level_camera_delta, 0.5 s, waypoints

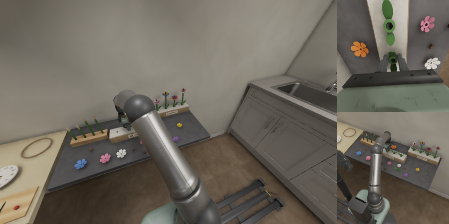R -283 591 551, -1 100 0, 36 0 -93, 27. Base. Camera 666, 0 63 78, 100 0 0

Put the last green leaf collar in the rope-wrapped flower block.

R501472500501501500513 B500501500
